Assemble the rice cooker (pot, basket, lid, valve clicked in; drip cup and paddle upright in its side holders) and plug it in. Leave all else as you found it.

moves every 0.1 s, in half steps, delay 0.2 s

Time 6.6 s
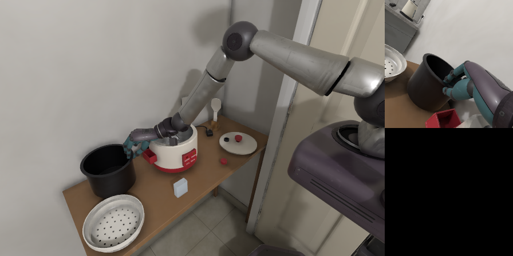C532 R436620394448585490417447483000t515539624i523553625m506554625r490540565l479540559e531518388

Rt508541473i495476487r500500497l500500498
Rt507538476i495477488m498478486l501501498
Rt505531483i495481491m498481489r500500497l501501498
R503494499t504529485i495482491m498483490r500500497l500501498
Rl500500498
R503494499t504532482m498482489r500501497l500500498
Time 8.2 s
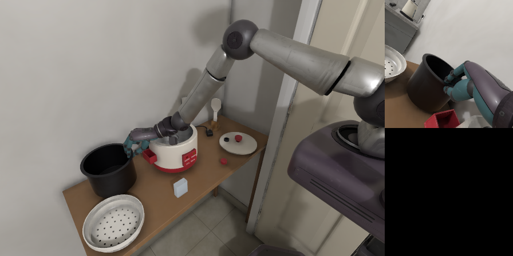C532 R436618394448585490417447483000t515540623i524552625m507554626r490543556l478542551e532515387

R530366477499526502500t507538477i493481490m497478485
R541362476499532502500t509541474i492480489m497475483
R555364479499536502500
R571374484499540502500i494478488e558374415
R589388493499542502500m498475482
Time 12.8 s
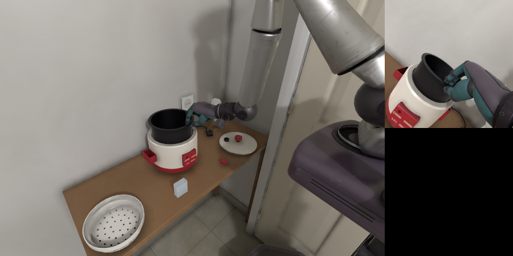C532 R495600413453583531431444545000t515541623i523552625m506553626r490543556l478542550e544486378

R505536498
R505524498501500503500
hold
hold
hold
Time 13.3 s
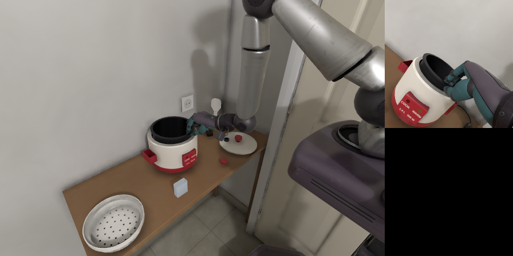C532 R495607412453582531431443545000t515541623i523552625m506553625r490543556l478542550e539493381

hold
R503490499500500500500t506522490i497487494m499486491
R503484499t499500500i500499500m500499500
R503484499t500498500i500502500m500502500
R505484498t501497500i500504500m500504500
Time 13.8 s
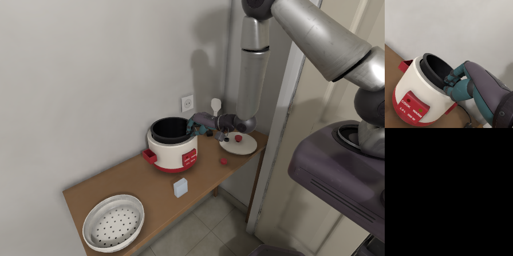C532 R495607412453583531431444545000t514539623i524553626m505554626r490543556l478542550e540493381

R515472492t501491500i501510499m500510499r500499502l500499501
R521456479500498500500t501487500i501515499m500514498r501497503l501498505
R511452452501490498500t500487500i500512500r500498506l500499504
R488464420500480496500t500494500i499505500m500504500r500499504l501498504
R460490397498470495500t500500501l501499504
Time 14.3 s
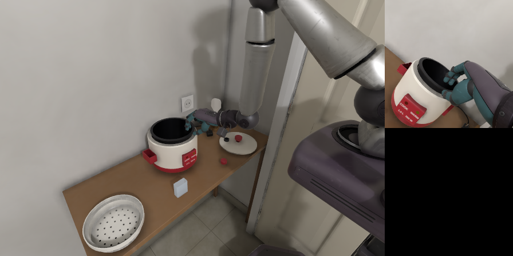C532 R497601410453583530430444544028t515525624i524568625m506569625r490540559l478540554e543487378

R441514385497464492500t500503500i500498500r500500502l501499504
R431532383497460492500t500503500m500499500r500500502l500501503e462516463
R429542382498458490500t500502500r500500502l500500502
R429550382498458490500r500500502
R431556383498458490500r500500502
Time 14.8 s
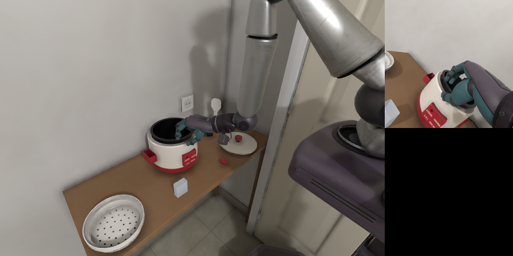C532 R486603388451585518419448527027t515526624i524567625m506568625r490540563l478539559e539486371

R432560385498458490500r500500502
R433564388497458492500
R435568389497460492500
R439570394497460492500
R444566402497464492500
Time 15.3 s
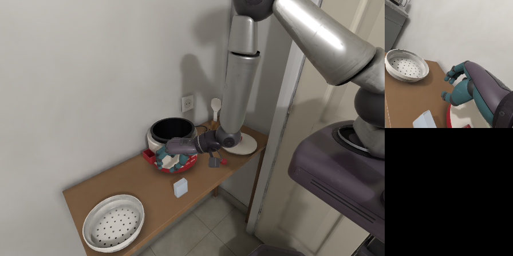C532 R471616365454589503411454503026t515526624i524567625m506568625r490540566l478539560e529496366

R452560413499468493500
R461548431499474493500
R470536445500480496500
R481522466499486497500
hold
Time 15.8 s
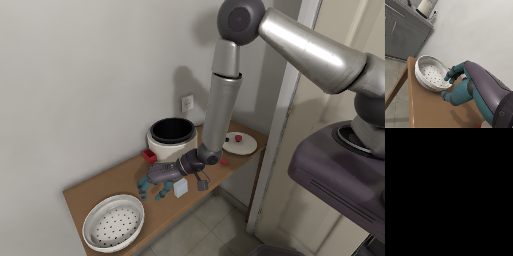C532 R462628348459591493410459484026t515526624i524567625m506568625r490540566l478539560e523506362

hold
hold
hold
R496514496e490514488
R487530494
R484540492
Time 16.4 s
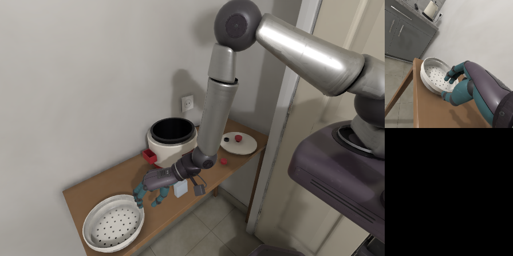C532 R460629345460591491411459481026t515526624i524567625m506568625r490540566l478539560e522508362

R483540494500502500500t500505500i500496500m500495500
R487536496
R489532495i500496500m500495500
R493520496t500504500i500496500m500495500
Rt500504500i500496500m500495500
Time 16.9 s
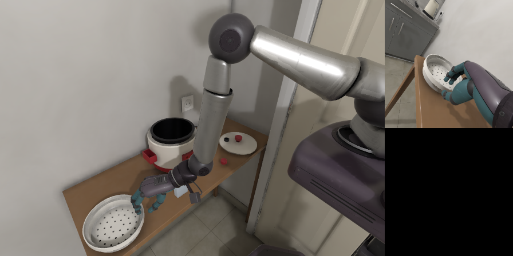C532 R457637344460591492410459482018t515530624i524564625m506564625r490540566l478539560e518515360

R500502500t500504500i500495500m500495500
Rt500504500i500495500m501495500
Rt500504500i500495500m501495500
Rt500504500i500495500m500495500
Rt500504500i500495500m500495500
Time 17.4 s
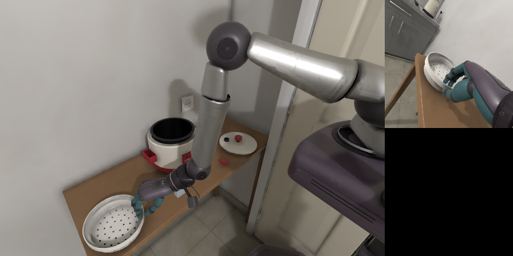C532 R456639344460591492410459482005t515536624i524557625m506556625r490540566l478539560e518517360

Rt500502499i499499499m500498499
Rt500508497i499498498m499496497r500500499l501500499
R503500499t501514495i498495498m499494496r500500497l501500497
Rt501515494i499494498m499493496
Rr500500497l501500497
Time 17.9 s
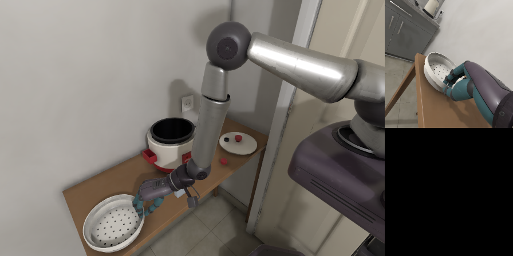C532 R456639344460591492410459482000t515539624i524553625m506554625r490540565l479539559e518517360

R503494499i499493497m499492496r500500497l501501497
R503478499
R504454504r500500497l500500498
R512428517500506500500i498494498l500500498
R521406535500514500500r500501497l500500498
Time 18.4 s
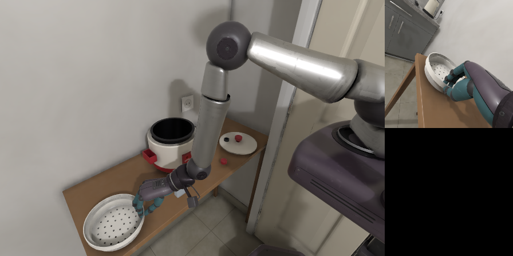C532 R456638344460591492410460482000t515539624i524552625m506553625r490540561l479540554e519515360

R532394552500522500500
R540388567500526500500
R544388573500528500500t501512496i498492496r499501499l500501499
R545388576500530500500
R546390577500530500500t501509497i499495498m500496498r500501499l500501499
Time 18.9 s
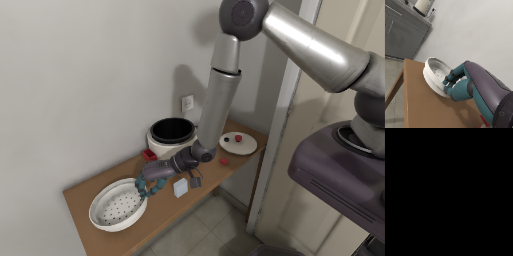C532 R461619353460592496409460492000t515543622i524552625m505551624r490541557l479540552e528495361

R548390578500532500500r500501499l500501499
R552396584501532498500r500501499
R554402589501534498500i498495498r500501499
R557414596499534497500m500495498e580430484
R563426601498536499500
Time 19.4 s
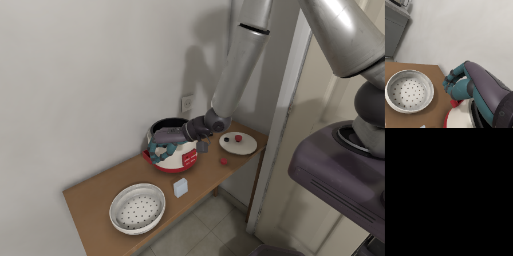C532 R470598369460592505409460512000t515545622i524552625m505550624r490542556l478541551e544476360

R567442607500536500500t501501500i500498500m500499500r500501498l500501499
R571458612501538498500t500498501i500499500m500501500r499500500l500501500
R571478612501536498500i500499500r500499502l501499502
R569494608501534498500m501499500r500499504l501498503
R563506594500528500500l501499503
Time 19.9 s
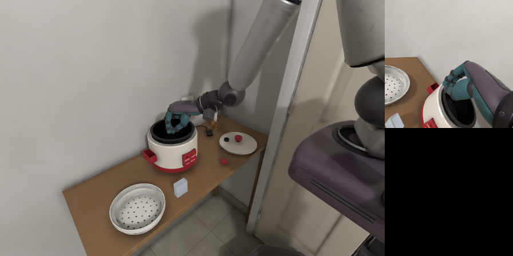C532 R482585391464592514414461534000t515543623i524552625m506551624r490543555l478542550e556467360

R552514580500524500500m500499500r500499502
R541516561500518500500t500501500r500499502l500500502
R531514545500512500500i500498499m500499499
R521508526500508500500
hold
